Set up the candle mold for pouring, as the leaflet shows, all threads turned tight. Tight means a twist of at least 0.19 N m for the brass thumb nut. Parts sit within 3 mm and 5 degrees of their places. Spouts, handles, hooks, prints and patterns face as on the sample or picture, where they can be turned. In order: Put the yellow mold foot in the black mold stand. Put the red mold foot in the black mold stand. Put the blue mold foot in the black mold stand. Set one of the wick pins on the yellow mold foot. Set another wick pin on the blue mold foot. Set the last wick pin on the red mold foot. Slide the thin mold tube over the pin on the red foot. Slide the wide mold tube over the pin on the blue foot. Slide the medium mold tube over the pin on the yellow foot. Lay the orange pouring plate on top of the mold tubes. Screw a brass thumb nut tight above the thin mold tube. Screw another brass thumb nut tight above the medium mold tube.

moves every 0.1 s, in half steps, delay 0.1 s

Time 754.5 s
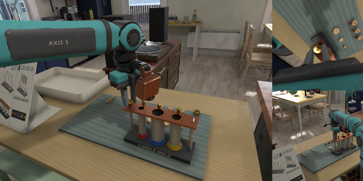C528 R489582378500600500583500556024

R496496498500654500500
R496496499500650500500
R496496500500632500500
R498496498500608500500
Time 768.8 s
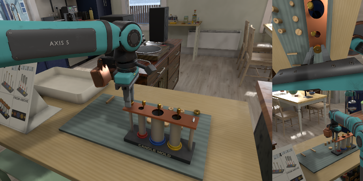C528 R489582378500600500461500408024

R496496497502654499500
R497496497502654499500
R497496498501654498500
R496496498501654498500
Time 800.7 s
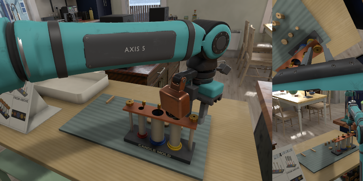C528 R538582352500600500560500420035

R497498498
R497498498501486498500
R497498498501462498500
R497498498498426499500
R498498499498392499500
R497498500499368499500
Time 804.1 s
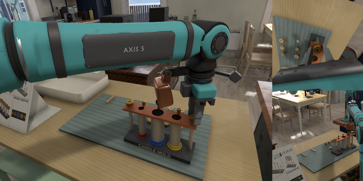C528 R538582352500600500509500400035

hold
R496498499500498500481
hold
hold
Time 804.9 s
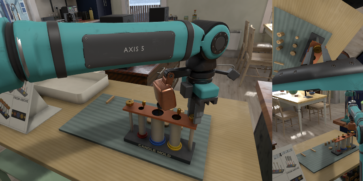C528 R538582352500600500518500402025

R498496498500608500500
R498496498500632500500
R498496498502646500500
R498496499502652499500
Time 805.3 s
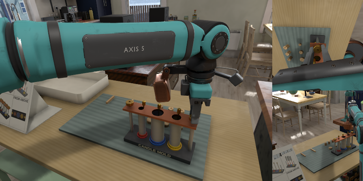C528 R538582352500600500471500404025

R497496499502654499500
R499496498502654499500
R497496498501654498500
R498496499501654498500
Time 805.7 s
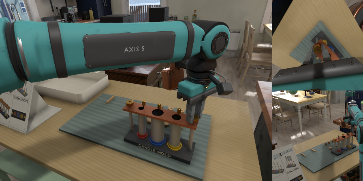C528 R538582352500600500410500456025

R499496498501654498500
R498496498500654498500
R498496498502652498500
R497496499501652497500
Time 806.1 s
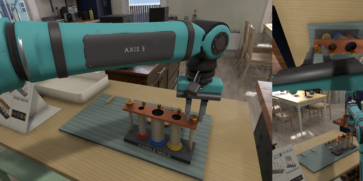C528 R538582352500600500407500536025

R499496498501652497500
R497496497501654499500
R498496499501654498500
R499496497501654498500
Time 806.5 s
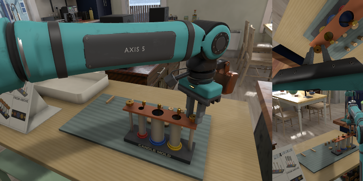C528 R538582352500600500463500593025

R498496498500652498500
R498496498500652498500
R498496499500652498500
R497496499500654500500
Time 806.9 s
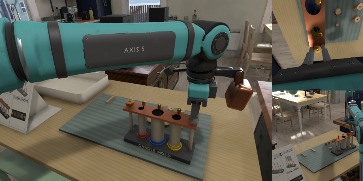C528 R538582352500600500544500590025

R499496498500654500500
R497496497500654500500
R498496499500652500500
R499496498500652500500
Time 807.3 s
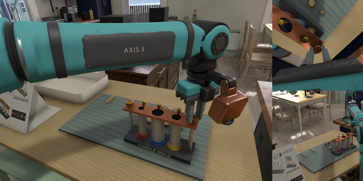C528 R538582352500600500596500529025

R498496498500652500500
R498496498500642500500
R497496499500622500500
R499496498500590500500
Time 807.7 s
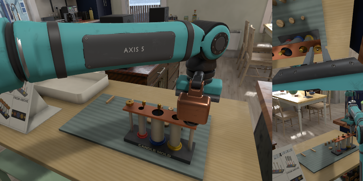C528 R538582352500600500587500450025

R497496497500554500500
hold
hold
hold
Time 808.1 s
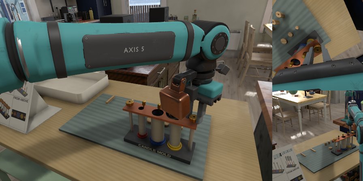C528 R538582352500600500561500420025

hold
R497496498500498500510
R498496499500498500509
R498496499
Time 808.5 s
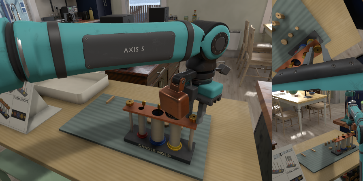C528 R538582352500600500560500420035

hold
hold
hold
R496498499500496500500
R496498499500476500500
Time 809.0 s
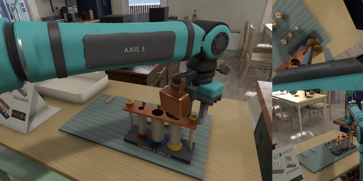C528 R538582352500600500560500420034

R496498499500448500500
R498498499500410500500
R499496499500378500500
R499496498500358500500
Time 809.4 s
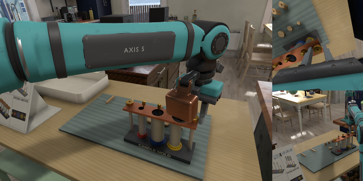C528 R538582352500600500581500441034

R497496499500350500500
R497498499499348498500
R498498498500348498500
R496498498500348498500
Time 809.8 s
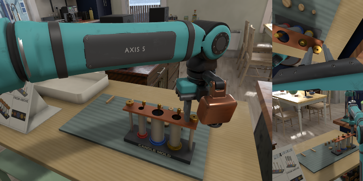C528 R538582352500600500599500517034

R496496499500348500500
R496496498500348500500
R497496500500346500500
R499496498500346500500
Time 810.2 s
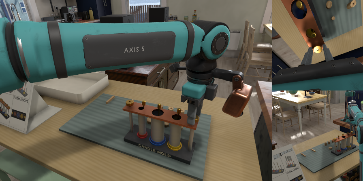C528 R538582352500600500554500584034

R497496499500346500500
R498498499500348500500
R498498498500348500500
R498498500500348500500
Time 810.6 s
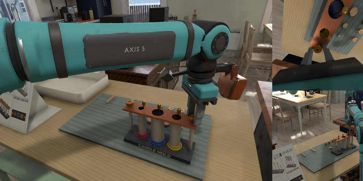C528 R538582352500600499475500597034

R498496499500346500500
R498496499500346500500
R497496497500346500500
R496496498500348500500
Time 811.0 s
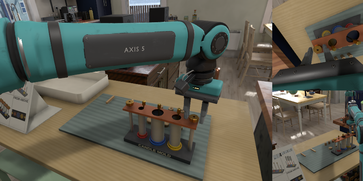C528 R538582352500600499412501547034

R497498499500348500500
R498498498500348502500
R498498500500348502500
R498496500500348502500
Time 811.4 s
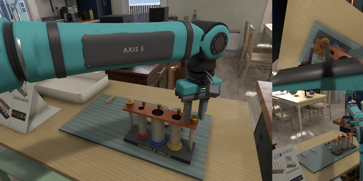C528 R538582352500600500406500467034

R498496499500346500500
R498496499500346500500
R497498497500350500500
R497498499500368500500
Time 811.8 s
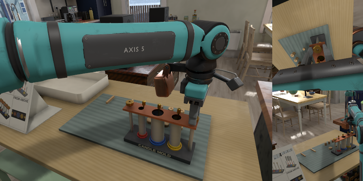C528 R538582352500600500461500408034

R497498499500392500500
R498496500500430500500
hold
hold
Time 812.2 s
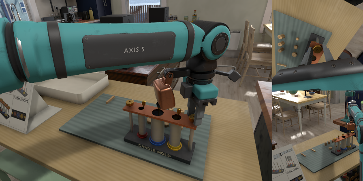C528 R538582352500600500516500401034

R496496499500496500481
hold
hold
hold
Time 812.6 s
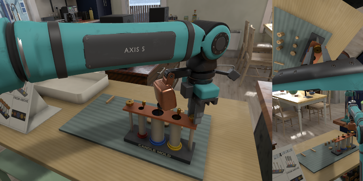C528 R538582352500600500519500402025

R496498497500504500500
R496498497500526500500
R496498497500554500500
R496498497500592500500
R496498498500622500500
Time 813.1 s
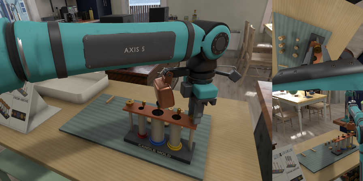C528 R538582352500600500504500400025

R496496498500642500500
R498496498500650500500
R497496499500654500500
R497496499500654500500
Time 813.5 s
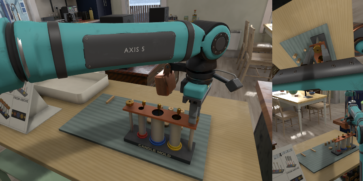C528 R538582352500600500436500423025

R496496499500654500500
R497496498500652500500
R498496499500652500500
R498496500500652500500
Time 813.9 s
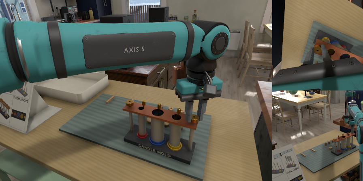C528 R538582352500600500400500495025

R498496498500654500500
R498496499500654500500
R497496499502654499500
R499496498502654499500
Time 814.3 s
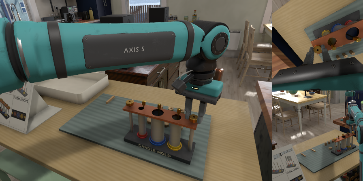C528 R538582352500600500429500570025

R498496499501652498500
R498496499501652498500
R499496498501652498500
R498496498500654500500
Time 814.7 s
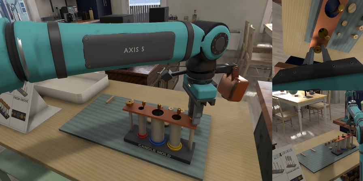C528 R538582352500600500503500600025

R500496498500654500500
R499496498500654500500
R499496498500654500500
R499496499500652500500
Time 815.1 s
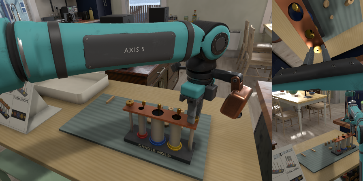C528 R538582352500600500576500565025

R499496497500652500500
R499496497500652500500
R498496498500654500500
R498496496500650500500
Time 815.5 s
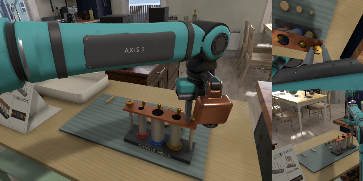C528 R538582352500600500599500488025

R497496497500634500500
R497496497500608500500
R498496497500570500500
hold
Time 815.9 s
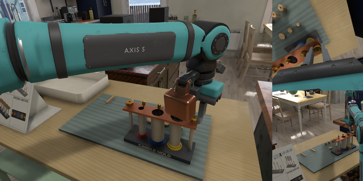C528 R538582352500600500568500427025

R497496497500514500500
hold
hold
hold
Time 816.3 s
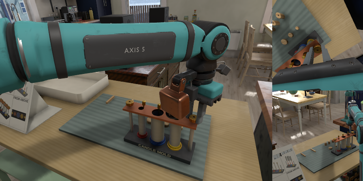C528 R538582352500600500560500420025

R497496498500500500510
hold
hold
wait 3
R498498499500486500500
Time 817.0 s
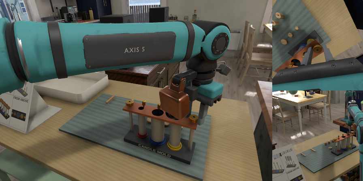C528 R538582352500600500560500420035

R498498499500464500500
R498498499498432499500
R498496499498400499500
R496496499500376500500
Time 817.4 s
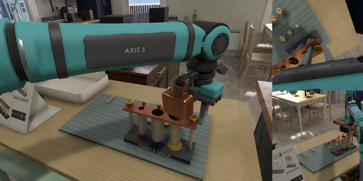C528 R538582352500600500571500430035

R497496500500362500500
R497498499500358500500
R498496499500356500500
R498496498500356500500
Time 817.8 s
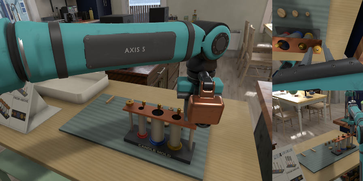C528 R538582352500600500600500491035

R496496498500356500500
R496498499501356498500
R496498498501356498500
R497496500501356498500
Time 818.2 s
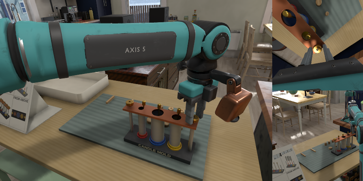C528 R538582352500600500577501564035

R499496498500358500500
R497496499500358500500
R498498499500358500500
R498498498500356500500
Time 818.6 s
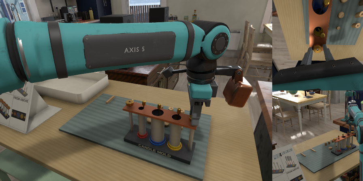C528 R538582352500600500511500599035

R498498498500356500500
R498496499500356500500
R498496499500356500500
R497496500500366500500
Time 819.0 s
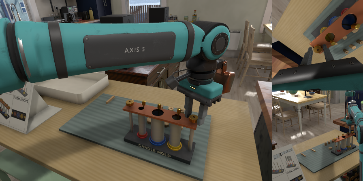C528 R538582352500600500438500578035

R496496498500386500500
R497498499500416500500
hold
R498498499500478500500
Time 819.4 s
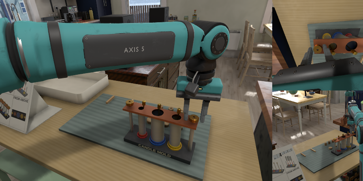C528 R538582352500600500403500524035

hold
R498496498500498500480
hold
hold
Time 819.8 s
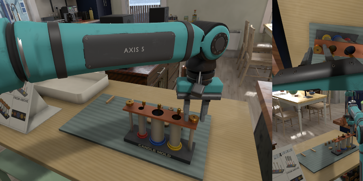C528 R538582352500600499401500514033

hold
R498496498502512500500
R498496498502532500500
R498496498502562500500
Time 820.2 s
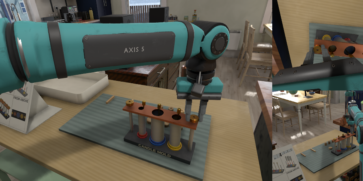C528 R538582352500600500401500515025

R498496498502592500500
R498496499502614499500
R497496499502626499500
R499496498502630499500
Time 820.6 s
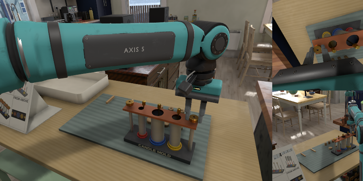C528 R538582352500600499415500553025

R499496499501632499500
R498496499501634498500
R498496499500634500500
R499496497500636500500
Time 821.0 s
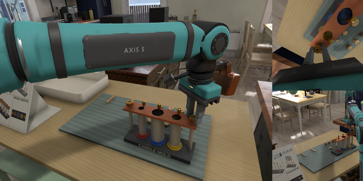C528 R538582352500600500469500595025

R498496498500636500500
R498496498500628500500
R498496498500612500500
R497496499500586500500
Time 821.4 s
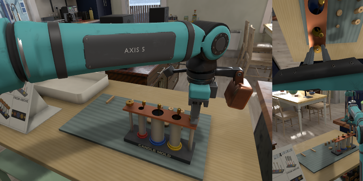C528 R538582352500600500536500593024

R497496499500556500500
hold
hold
hold
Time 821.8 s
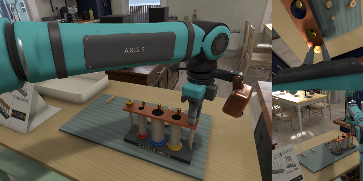C528 R538582352500600500564500577025

hold
R499496498500536500500
R499496498500554500500
R499496498500556500500
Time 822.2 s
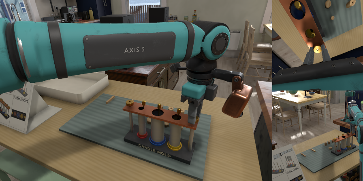C528 R538582352500600500566500575025

R497496500500544500510
hold
hold
R497486498
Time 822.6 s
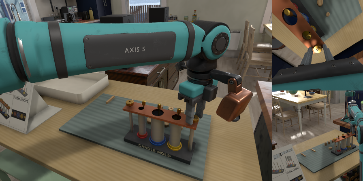C528 R538582352500600500581500558036

R497472498
R497444498
R496418499500500500535
R488400507
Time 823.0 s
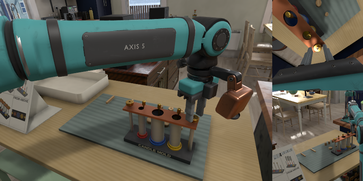C528 R538579352500600500583500556036

R477396516
R453412538
R431434555
R421460563
